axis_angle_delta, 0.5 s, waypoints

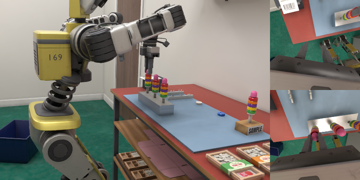R 397 99 166, 0 0 -100, 2 -100 0, 21. L 331 277 205, 16 -9 -98, -49 -87 0, 44. Base. Camera -208 -993 386, 43 87 -25, 90 -43 4

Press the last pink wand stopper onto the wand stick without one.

right position: 0.0 0.0 -0.9; rotation: -0.57 0.81 -0.14 0.1; gripper: 0.0
left position: 0.0 0.0 0.0
base: 0.0 0.0 0.0
